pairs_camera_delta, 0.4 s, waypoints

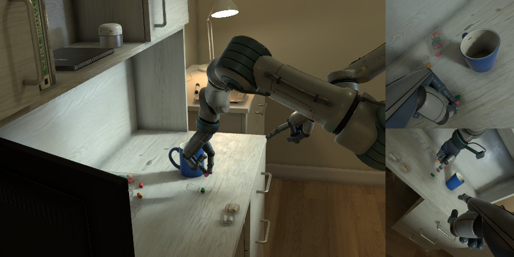R 315 49 1341, 9 87 48, -94 -8 32, 0, tips 25 79 94, 27 140 92, 5 29 74, -8 26 69, -19 28 65. L 37 122 1315, 38 88 29, 92 -32 -24, 0, tips 15 -38 122, 17 -52 120, 7 -33 70, -8 -29 64, -17 -31 57. Camera 1390, -3 -94 -35

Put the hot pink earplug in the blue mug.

R: position x=+0 y=+0 z=+0 thumb thumb_x=+0 thumb_y=+0 thumb_z=+0 index index_x=+0 index_y=+0 index_z=+0 middle middle_x=+0 middle_y=+0 middle_z=+1 ring ring_x=+0 ring_y=+0 ring_z=+0 little little_x=+1 little_y=+0 little_z=+0 | L: position x=-14 y=-66 z=+15 rotation rx=+2.5 ry=+3.4 rz=+9.9 grip=+1 thumb thumb_x=+1 thumb_y=-10 thumb_z=-4 index index_x=+1 index_y=+8 index_z=-3 middle middle_x=+0 middle_y=+0 middle_z=+0 ring ring_x=-1 ring_y=+0 ring_z=-1 little little_x=+2 little_y=+0 little_z=+1
